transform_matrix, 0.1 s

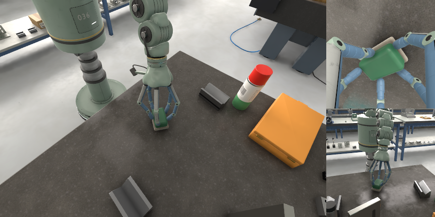R 729 -151 44, 26 -20 -95, 62 79 0, 52, tips 0 -27 191, 42 -14 191, 20 28 191, -20 28 191, -40 -13 191. Camera 930 -425 550, -34 49 -80, 78 63 6
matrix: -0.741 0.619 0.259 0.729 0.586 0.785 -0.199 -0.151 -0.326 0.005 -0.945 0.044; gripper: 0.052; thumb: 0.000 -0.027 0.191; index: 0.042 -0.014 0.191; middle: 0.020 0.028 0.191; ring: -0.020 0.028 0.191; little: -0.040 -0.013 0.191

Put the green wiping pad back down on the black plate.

matrix: -0.741 0.619 0.260 0.729 0.586 0.785 -0.199 -0.151 -0.327 0.005 -0.945 0.037; gripper: 0.037; thumb: -0.001 -0.007 0.184; index: 0.019 -0.015 0.186; middle: 0.007 0.018 0.187; ring: -0.013 0.005 0.184; little: -0.009 -0.013 0.183
